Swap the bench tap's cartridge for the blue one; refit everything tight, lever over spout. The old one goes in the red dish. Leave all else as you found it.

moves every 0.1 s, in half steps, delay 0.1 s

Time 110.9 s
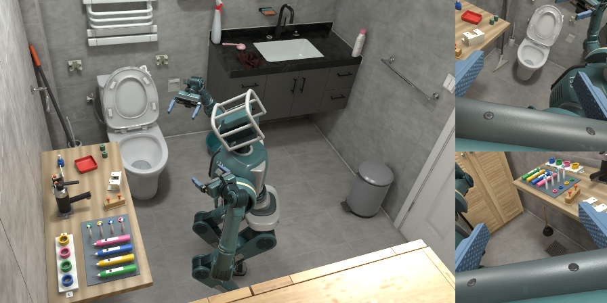C540 R468800663474526407404499527110e506848748 L502790558447527580582490557110e522845488

hold
R500496500 L500496500
R500486500e500486500 L500486500e500486500
R500474500e502474500 L500474500e498474500
R500462500e502462500 L500464500e498464500
R500454500e498454500 L500454500e502454500
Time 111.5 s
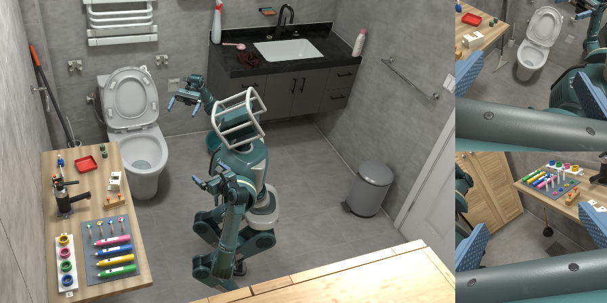C540 R468794663474526407404499527110e506843748 L502784558447527580582490557110e522840488

R500448500e496450500 L500448500e506446497
R500452500e496454500 L500452500e504452498
R500462500e500462500 L500462500e500462500
R500464500e500464500 L500464500e500464500
R500464500e500464500 L500464500e500464500
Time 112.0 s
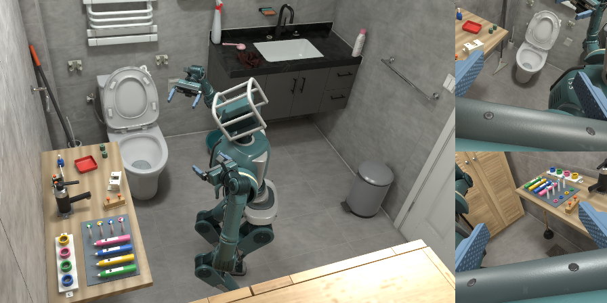C540 R468782663474526407404499527110e505831748 L502772558447527580582490557110e523827487

R500464500e500466500 L500464500e500466500
R500462500e500464500 L500462500e500464500
R500462500e500462500 L500462500e500462500
R500462500e500462500 L500464500e498464500
R500462500e500462500 L500462500e500462500
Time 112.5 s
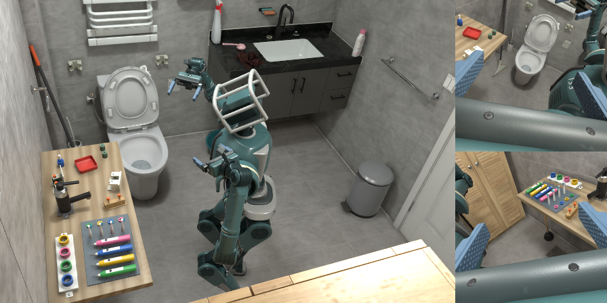C540 R468772663474526407404499527110e505820748 L502761558447527580582490557110e523817487

R500464500e500464500 L500462500e500462500
R500464500e502464500 L500464500e500464500
R500466500e502464500 L500466500e496466502
R500472500e506470501 L500472500e492474503
R500484500e506480499 L500482500e494484503
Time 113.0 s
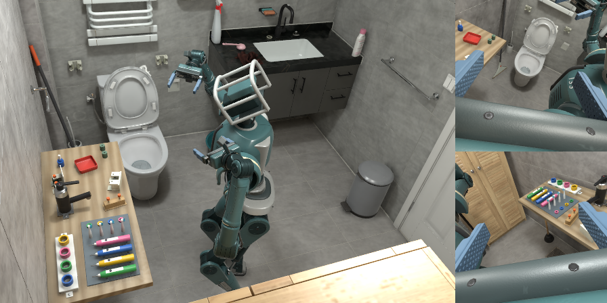C540 R468762663474526407404499527110e505811748 L502752558447527580582490557110e522807488

hold
L500500500
hold
hold
R500498500
B505497504
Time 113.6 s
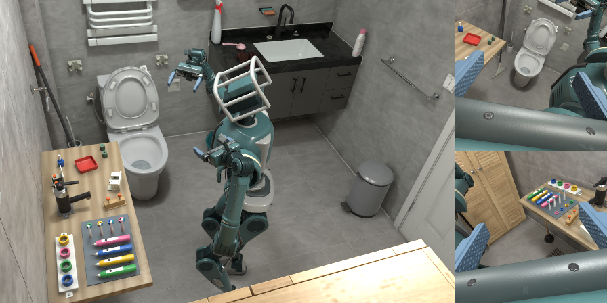C540 R468762663474526407404499527110e506810748 L502751558447527580582490557110e522807488

B515492513
B527486523
B537481531
B545477538
B552475543
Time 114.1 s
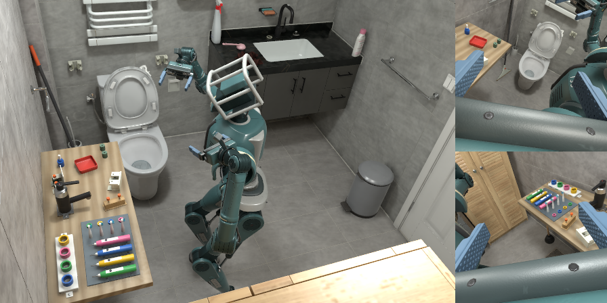C540 R452762664481526405402499520110e479810752 L495751561441527576577490563110e519807494

B556473546
B556473547
B555473547
B552475544
B546477539
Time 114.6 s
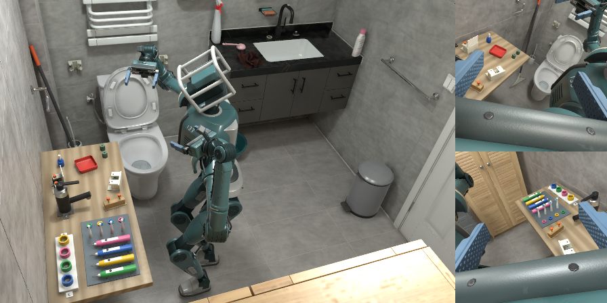C540 R415762660498526404400499502110e426810751 L475751567429527565565490576110e511807505

B538481532
B527486524
B517492515
R504498499
hold
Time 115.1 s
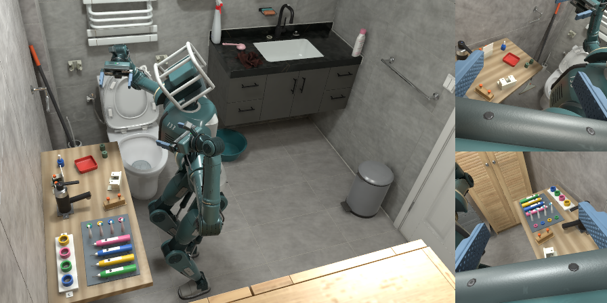C540 R395762655507526404400499492110e402810748 L464751568423527557557490581110e507807509

hold
hold
hold
hold
hold
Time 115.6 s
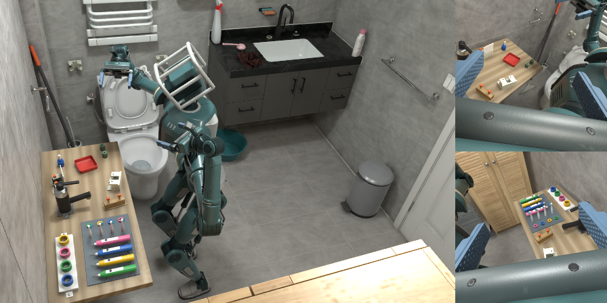C540 R396762655507526404400499493110e403810748 L464751568423527558557490581110e507807509

R497506489502504499460 L500496506501504502460
R490516475505510497460 L499490512501512504460
R482526456507518496460 L499484520502520509460
R476536440512524493460 L499476529505526512461
R472542431513528491467 L500472531507528514500
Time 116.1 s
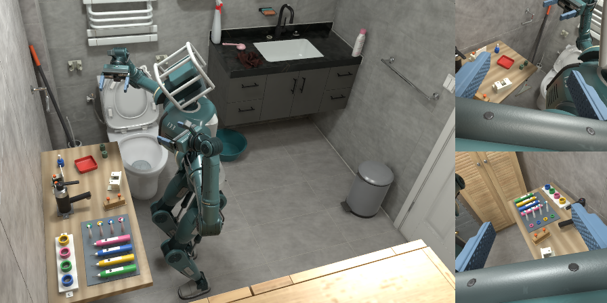C540 R393766648498531405400502502085e401806747 L464749572429523566566492574086e506807509

R471544427513530491500 L500468531508528517500
R472544425515530491500 L501464529510530517500
R472546423515532491500 L500462525512528517500
R470546422515534489500 L499460518516526517500
R470546422515534489500 L498456516518524517500
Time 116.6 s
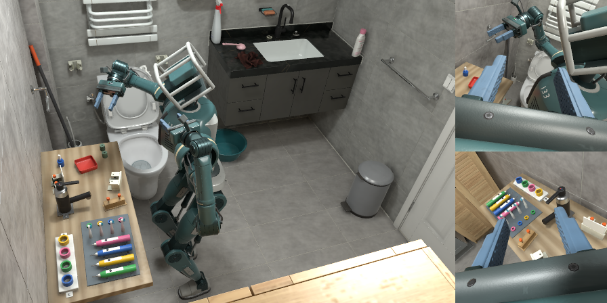C540 R385778628476545414405509531057e387800731 L465739580447507585585498553061e505806508

R470548424515532489500 L495454511520522517500
R470550424515534489500 L494452507522520518500
R468550424515534491500 L489450501525516517500
R468550422517534492500 L485450494529514516500
R469550426517534490500 L476450488532510514500e494502499
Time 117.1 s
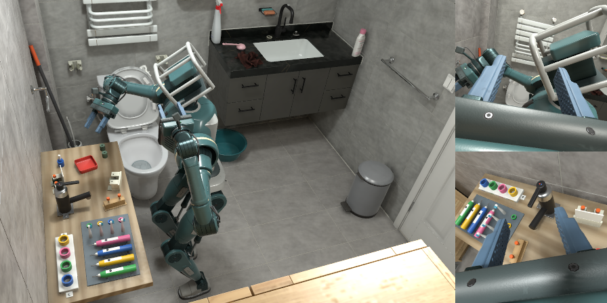C540 R376792607457559432420511560057e377795703 L463726582465481592593503536061e503805508

R471552429515534489500 L469448482532506512500e490498498
R471552429515532489500 L463450476532502510500e480500497
R470552433515532491500 L458456471533498508500
R469554434515532491500 L451460467533494506500
R470554439515530491500 L451466467530492503500
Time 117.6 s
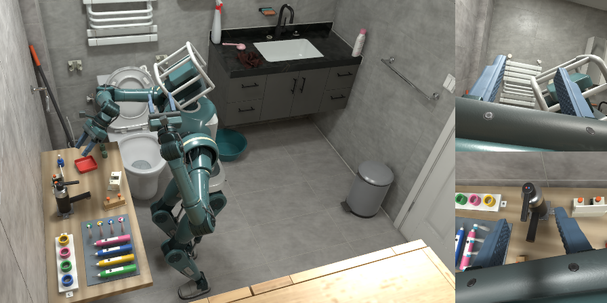C540 R368806588446572457444507582057e378793676 L453712576472451583594502533061e497805507

R469554445513530491500 L459476473522492501500
R469552453512528493500 L471488482515494500500
R475542467510520494500 L485496492
R483528479505512495500 L496498499
R492514492503506497500 L500498500502500500500
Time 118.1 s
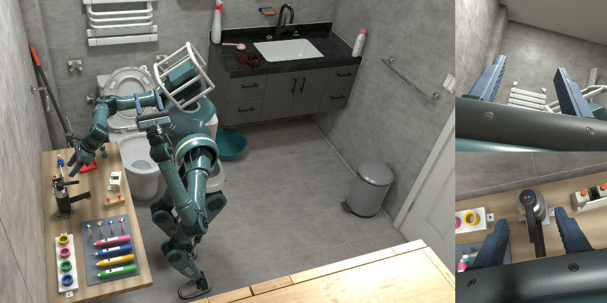C540 R360818575444580478465500594057e384794659 L445708571469439573593497537061e494806507

hold
hold
R500500500
hold
hold
R495508497
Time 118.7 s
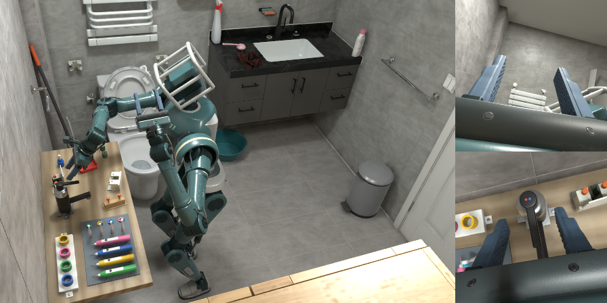C540 R360820575444581480466500594057e384794658 L445708571469438572593497537061e493806507

R487518495
R480532491
R472540487
R471542484
R472542487
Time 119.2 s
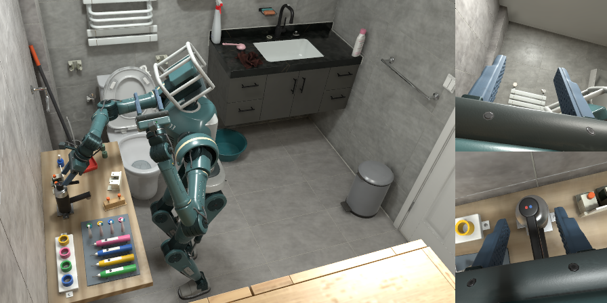C540 R353828572444581480466500594057e385797657 L445708571469438572593497537061e493806507

R476536490
R479528493500500500460
R487518495500500500460
R493510496500500502460
R498504500500500502460
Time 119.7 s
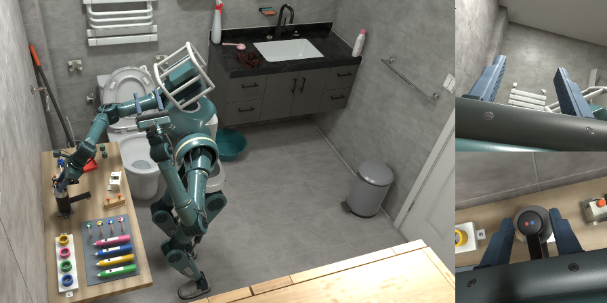C540 R349835570444580480466500594035e386800655 L445708571469438572593497537061e493806507

R500502500500500500465
hold
hold
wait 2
R500494500 L489498493504498499500
R500488500 L475494485509494498500
